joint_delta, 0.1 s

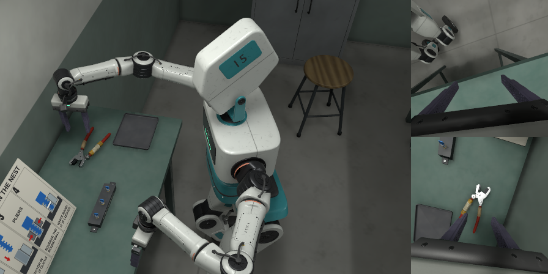R joints 99 27 -93 46 -85 97 -55, 620 -289 121, 0 0 -100, 96 -28 0, 70. L joints 113 66 -109 122 -85 77 -157, 416 257 85, 16 -10 -98, 53 85 0, 128. Torso joints 323. Base. Camera 372 962 1403, -14 -65 -75, -98 20 2

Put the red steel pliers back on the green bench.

R503496500494500504497499 B500500500
